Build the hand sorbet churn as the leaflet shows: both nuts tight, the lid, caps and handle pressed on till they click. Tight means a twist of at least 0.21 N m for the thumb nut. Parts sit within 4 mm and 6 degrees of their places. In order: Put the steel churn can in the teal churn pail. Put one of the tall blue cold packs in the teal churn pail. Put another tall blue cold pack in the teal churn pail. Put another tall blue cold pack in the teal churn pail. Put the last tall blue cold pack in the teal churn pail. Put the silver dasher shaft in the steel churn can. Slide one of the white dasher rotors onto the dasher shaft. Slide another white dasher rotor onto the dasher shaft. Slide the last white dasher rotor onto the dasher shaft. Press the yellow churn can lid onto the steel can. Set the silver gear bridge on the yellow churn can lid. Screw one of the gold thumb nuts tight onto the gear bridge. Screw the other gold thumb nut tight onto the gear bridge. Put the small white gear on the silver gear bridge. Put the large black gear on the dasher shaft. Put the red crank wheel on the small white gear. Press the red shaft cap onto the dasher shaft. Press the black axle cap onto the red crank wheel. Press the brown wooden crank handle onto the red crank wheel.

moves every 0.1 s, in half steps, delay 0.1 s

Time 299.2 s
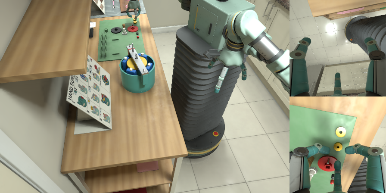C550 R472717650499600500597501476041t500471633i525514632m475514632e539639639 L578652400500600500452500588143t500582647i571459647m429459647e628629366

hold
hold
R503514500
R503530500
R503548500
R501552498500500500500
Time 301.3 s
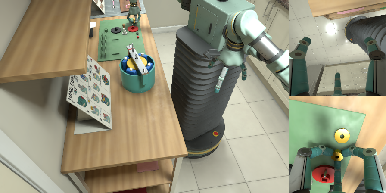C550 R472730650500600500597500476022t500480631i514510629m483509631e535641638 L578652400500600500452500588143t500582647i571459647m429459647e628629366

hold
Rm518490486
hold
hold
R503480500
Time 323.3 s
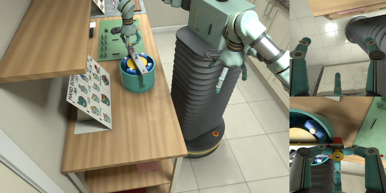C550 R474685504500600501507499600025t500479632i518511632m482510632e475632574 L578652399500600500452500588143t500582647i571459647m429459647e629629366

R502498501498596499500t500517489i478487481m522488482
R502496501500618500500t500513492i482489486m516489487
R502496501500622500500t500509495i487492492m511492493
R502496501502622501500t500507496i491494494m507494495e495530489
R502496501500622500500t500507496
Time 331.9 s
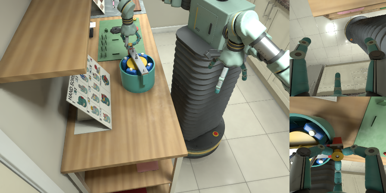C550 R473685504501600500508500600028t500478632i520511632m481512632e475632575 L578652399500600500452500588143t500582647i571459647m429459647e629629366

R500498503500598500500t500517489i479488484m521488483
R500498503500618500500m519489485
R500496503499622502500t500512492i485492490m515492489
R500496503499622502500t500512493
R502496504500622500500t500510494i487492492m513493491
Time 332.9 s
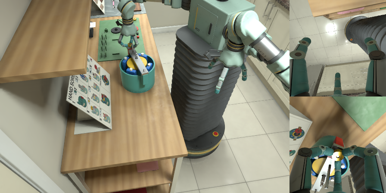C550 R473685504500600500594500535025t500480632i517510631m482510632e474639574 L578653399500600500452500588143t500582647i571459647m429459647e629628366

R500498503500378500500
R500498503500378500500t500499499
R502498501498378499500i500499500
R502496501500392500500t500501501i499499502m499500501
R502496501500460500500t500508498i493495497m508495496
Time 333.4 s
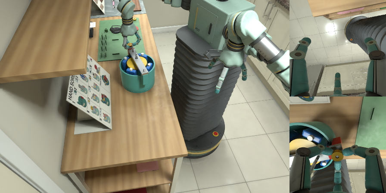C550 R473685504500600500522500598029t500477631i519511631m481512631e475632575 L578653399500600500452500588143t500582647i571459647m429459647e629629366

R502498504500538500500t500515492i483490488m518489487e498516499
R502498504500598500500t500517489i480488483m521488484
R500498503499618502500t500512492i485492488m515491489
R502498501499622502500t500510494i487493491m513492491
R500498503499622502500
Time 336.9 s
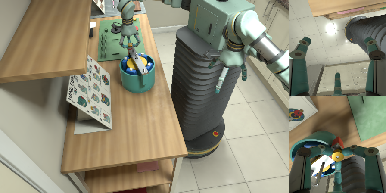C550 R473685504500600500563500578028t500478632i519510631m480512631e474635574 L578652399500600500452500588143t500582647i571459647m429459647e629628366

R502498504500378500500
R500498503500392500500t500502501i498500502m502498502
R502498501498460499500t500504499i496499499m503497499
R502498501500538500500t500512494i487493492m513492491
R503498502500596500500t500515490i482490486m519489485
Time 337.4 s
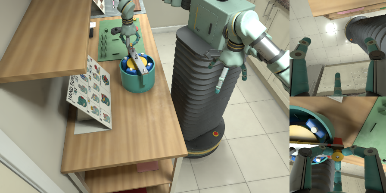C550 R473686504500600500516500599024t500480632i517509631m482511632e475632574 L578653399500600500452500588143t500582647i571459647m429459647e629629366

R500496503500618500500t500510493i488493491m514492490
R500496503499622502500t500508495i490494493m511492492
R500496503500622500500
R500496503500622500500t500509495i489494493
R500496503500610500500t500507496i492496495m509494494
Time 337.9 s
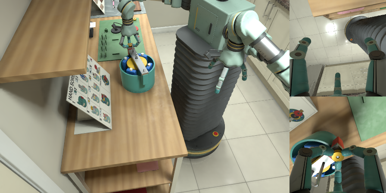C550 R473686504500600500582500557023t500481631i516509631m482511631e474636574 L578652399500600500452500588143t500582647i571459647m429459647e629628366

R500496503500542500500t500502498i497498498m503498498
R502496501500462500500t500499500i501500500m500501500
R502496501500402500500t500498500i501501500m499501500e500486500
R502496501500382500500t500498500i502500500m499501500
R500498503500378500500
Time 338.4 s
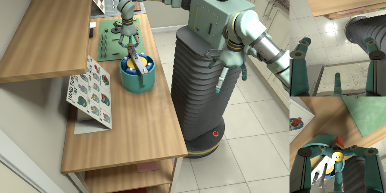C550 R473685504500600500576500565028t500479632i518511631m481513631e474637574 L578653399500600500452500588143t500582647i571459647m429459647e629629366

R500498503500378500500
R502498501500378500500m501499500
R503498502500392500500t500502501i498500501m498500501
R503498502500460500500t500507497i492496496m508494496
R502498504498538499500t500514492i483491488m517489488
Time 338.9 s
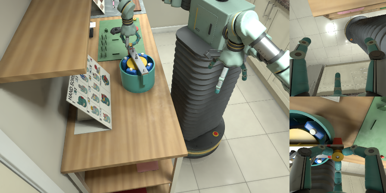C550 R473685504499600500507500600026t500480632i518510631m481512631e475632574 L578652399500600500452500588143t500582647i571459647m429459647e629629366

R502498504498596499500t500515490i481489485m519488485
R502496501500618500500t500511494i486492491m513492491
R502496501502622501500t500509495i488494493m511493493
R502496501502622501500
R502496501499622502500i488494492
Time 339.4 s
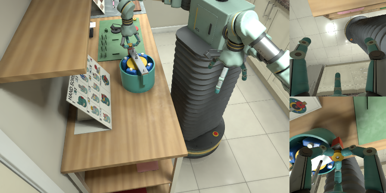C550 R473686504500600500571500571022t500481631i517509631m483511631e474635574 L578652399500600500452500588143t500582647i571459647m429459647e629629366

R502496501499608502500t500507496i491496494m508494494
R502496501500540500500t500502499i497498499m503498499
R502496501500462500500t500499500i501500500m499500500
R502498501500404500500t500498500i501501500m499501500
R502498501500384500500t500497500i502501500m498501500
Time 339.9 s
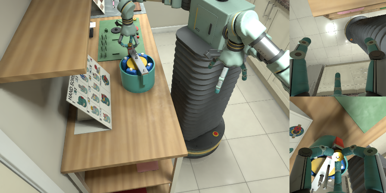C550 R473685504500600500587500550026t500480632i518510631m481512631e474637574 L578652399500600500452500588143t500582647i571459647m429459647e629629366

R503498502500378500500
R502498501500378500500
R500498503500378500500e502482501
R500498503500392500500t500503501i498499501m502498501
R500498503500460500500m503498501
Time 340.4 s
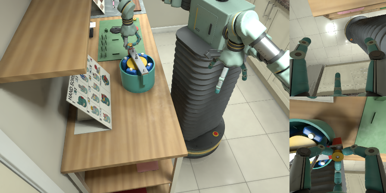C550 R473686504500600500522500597029t500478632i519510632m480512631e475632574 L578652399500600500452500588143t500582647i571459647m429459647e629629366

R502496501500538500500t500500501i500501501m499500501
R502498504500596500500t500506496i493497495m507496495
R502498504500618500500t500511493i486493490m514492490
R502498504500622500500t500512492i485491489m515491489
R502498501500622500500t500510494i486493491m513492491
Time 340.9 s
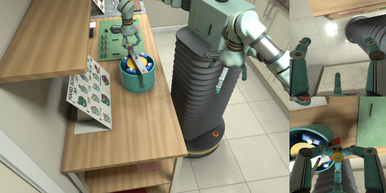C550 R473686504500600501564500577022t500481631i516508631m483511631e474635574 L578652399500600500452500588143t500582647i571459647m429459647e629629366

R502496501499622502500t500509495i488495492m512492492
R502496501499616502500t500508496i489496494m510493494
R502496501500582500500t500506496i490497494m509494494
R502498501500542500500t500506496i491497495m508494495
Rt500503498i494499497m505496497
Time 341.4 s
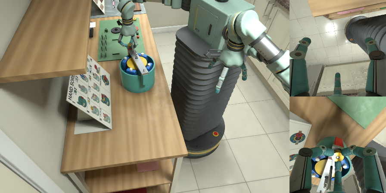C550 R473686504500600500599500515022t500482631i517509631m482511631e474639573 L578652399500600500452500588143t500582647i571459647m429459647e629629366

Rt500502499i496500499m503497499
Ri495499498m504497498
R502498501500492500500t500502499i497500499m502498499
R502498501500458500500t500501499i499500499m501499499
R502498501500420500500t500499500i501500500m500500499
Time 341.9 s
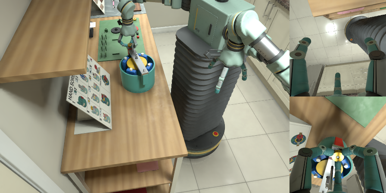C550 R473686504500600500599500517024t500481632i517509631m482511632e474639574 L578652399500600500452500588143t500582647i571459647m429459647e629629366

R503496500500392500500t500498500i502500500m499501500
R503498500500382500500t500498500i502500500m498501500
R503496502500378500500m499501500e500484500
R503498502500378500500
R502496501500378500500m501500500
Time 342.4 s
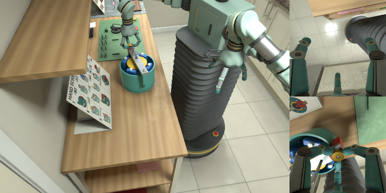C550 R473685504500600500548500588029t500478632i520510632m480512631e474634574 L578652399500600500452500588143t500582647i571459647m429459647e629628366

R502498501500392500500t500502501i497500501m502498501
R502498501500460500500m503498501
R502498501500538500500t500503499i496499498m503498498
R500498503498596499500t500509494i487492491m513493491
R500498503500618500500t500513491i483490486m517490487
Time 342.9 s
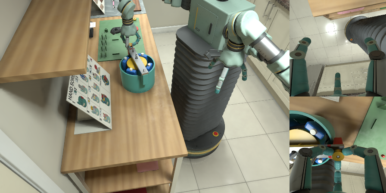C550 R473686504500600500532500595024t500481631i518510632m482510631e474633574 L578653399500600500452500588143t500582647i571459647m429459647e629629366

R502496504500622500500t500508495i488493492m511493493
R503496502500622500500
R503496502499622502500
R502496501500608500500t500506496i491495494m508496495
R502496501500540500500t500502499i496498499m503499499
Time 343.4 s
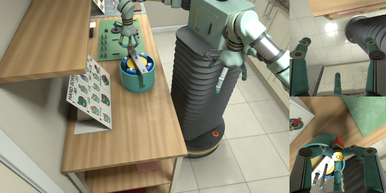C550 R473686504500600500591500541023t500481631i517509631m483509631e474638574 L578652399500600500452500588143t500582647i571459647m429459647e629628366

R502496501500462500500t500499500i500501500m499500500
R503496502500404500500t500498500i501501500m498501500
R503498502500382500500i502500499
R502498501500378500500
R499498502500378500500
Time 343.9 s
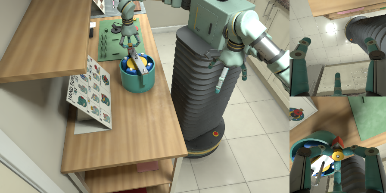C550 R474686504500600500570500572028t500479631i520511632m481510631e474636574 L578652399500600500452500588143t500582647i571459647m429459647e629628366

R500498503500378500500t500499500
R502498504500392500500t500502501i497500501m502499501
R502498504499460502500t500503500i496499499m504498499
R502498501498538499500t500511495i486493492m514493492
R502498501498598499500t500515490i481489485m520489485
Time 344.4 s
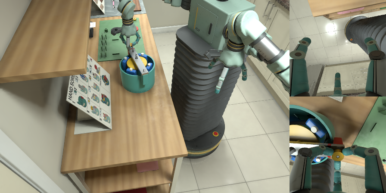C550 R473686504500600500516500599024t500481632i518510631m482510631e475631574 L578652399500600500452500588143t500582647i571459647m429459647e629629366

R502498501500618500500t500511493i486492490m514492490e496532495
R502496501500622500500t500508495i489494493m510493493
R502496501500622500500
R502496501500622500500
R502496501502608501500t500506497i492495495m508494495
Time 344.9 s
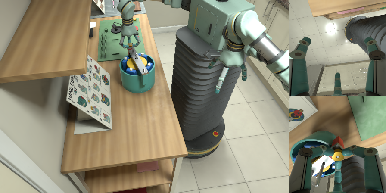C550 R473686504500600500587500549023t500481631i517510631m483511631e474638574 L578652399500600500452500588143t500582647i571459647m429459647e629629366

R502496501502540501500t500502499i497498499m503498499
R502496501500462500500t500499500i501500500m500501500
R502498501500404500500t500498500i501501500m498501500
R502498501500382500500t500498499i501501499
R502498501500378500500
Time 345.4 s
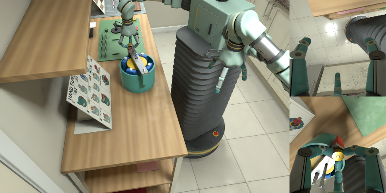C550 R473686504500600500576500565028t500479632i519512632m482512632e474636574 L578652399500600500452500588143t500582647i571459647m429459647e629629366

R502498501500378500500
R500498503498378499500
R502498504498392499500t500502502i498498502m499500501
R500498503500460500500t500502500i499498500m502498499
R500498503500538500500t500508496i490494494m511493493
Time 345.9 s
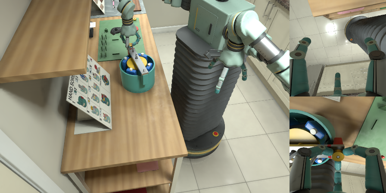C550 R473686504500600500507500600027t500479632i519511632m481511632e475631574 L578652399500600500452500588143t500582647i571459647m429459647e629629366

R502498501500596500500t500514492i483490487m519489487
R502498501500618500500t500510494i487493491m513492491
R503496502500622500500t500508496i489495493m512492493e496534495
R503496502500622500500i488495493
R503496502500622500500t500508495m512491492
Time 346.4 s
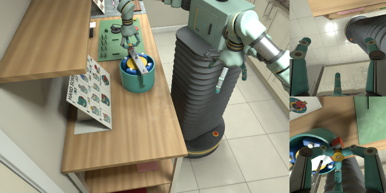C550 R473686504500600500571500571022t500482631i518509631m483511631e474635574 L578652399500600500452500588143t500582647i571459647m429459647e629629366

R503496502502608501500t500506496i490496494m509493494
R503496502502542501500t500502499i496499498m503498498
R502496501500462500500t500499500i501500500m500501500
R502498501500404500500t500498500i502501500m498501500
R502498501500382500500m498501500
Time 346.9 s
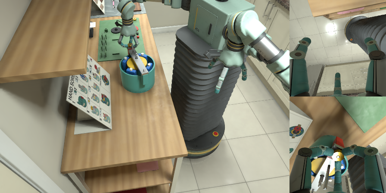C550 R473686504500600500587500550026t500480632i519509631m482511631e474637574 L578652399500600500452500588143t500582647i571459647m429459647e629629366

R503498502500378500500
R502498501500378500500
R502498501500378500500
R502498501500392500500t500501501i501502501m502498501
R500496503498460499500t500503500i496499499m504497499
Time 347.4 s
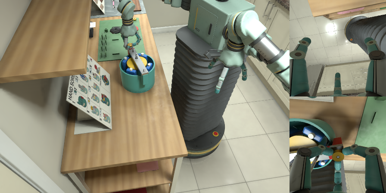C550 R473686504500600501514500599028t500479632i520510631m481512632e474631574 L578652399500600500452500588143t500582647i571459647m429459647e629629366

R502498504498538499500t500510495i486494492m513492492
R500498503499598502500t500515490i480489486m519490485
R500498503500618500500t500511493i487493491m513492490
R500496503500622500500t500509495i489494493m511494493
R502496504500622500500
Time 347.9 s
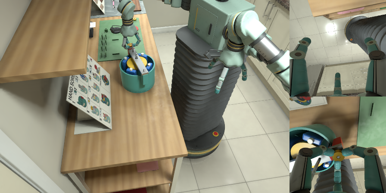C550 R473686504500600500564500577022t500482631i517510630m483509631e474635574 L578653399500600500452500588143t500582647i571459647m429459647e629629366

R502496504500622500500e496532495
R503496502500614500500t500508495m511495493
R503496502500580500500t500507496i491495495m509496495
R503496502500542500500t500506496i492496495m508497495
Rt500503498i496498498m504499498
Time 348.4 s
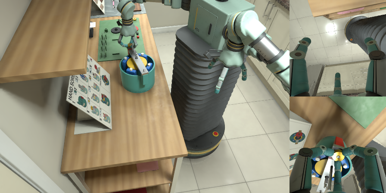C550 R473686504500600500599500516023t500481632i518510631m483510631e474640573 L578652399500600500452500588143t500582647i571459647m429459647e629629366

Ri497498498m503499498
Ri496498498m504498498
R503498502500492500500m504498498
R503498502502458501500t500501499i498499499m501499499
R503498502502420501500t500499500i501500500m499500500
R503498502500392500500t500498500i502501500m499502500
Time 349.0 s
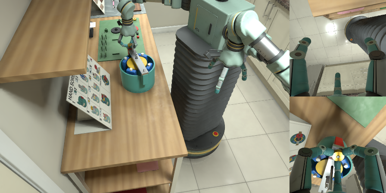C550 R473686504500600500596500527025t500480632i518510631m482509631e474638573 L578652399500600500452500588143t500582647i571459647m429459647e629629366

R503498502500380500500t500498500i502501500m499502500
R500498503498378499500
R500496503497378500500t500499500i501500500
R500496503498378499500
R503496502499392502500t500503501i498499501m502499501
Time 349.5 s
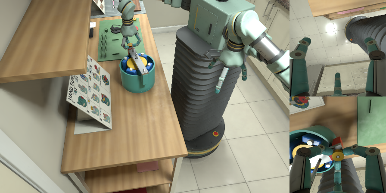C550 R473686504500600500548500588029t500478632i520511631m480511632e474633574 L578652399500600500452500588143t500582647i571459647m429459647e629629366

R503498502500460500500i497499501
R502498501500538500500t500500501i499500501m500500501
R500498503500598500500t500505496i493496495m507496495
R500498503500618500500t500510494i487493491m513492491
R502498501500622500500t500511493i486493490m514491489
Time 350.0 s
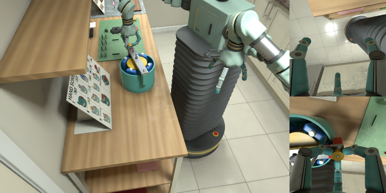C550 R474686504500600500541500591025t500480632i518510631m482511632e474633574 L578652399500600500452500588143t500582647i571459647m429459647e629629366

R502498501500622500500e496534492
R500496503500622500500i487493491m514492490
R502496504500608500500t500507496i490495494m510494494
R502496504500540500500t500502499i496498499m504498499
R502496504500462500500t500499500i501500500m499500500
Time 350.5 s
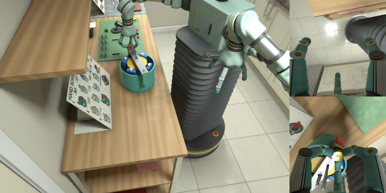C550 R473686504500600500594500534023t500481631i517510630m483510631e474639573 L578653399500600500452500588143t500582647i571459647m429459647e629629366

R502496504500404500500t500498500i502501500m498501500
R500498503500382500500m499501499
R502498501500378500500
R502498501499378502500
R502498501499378502500
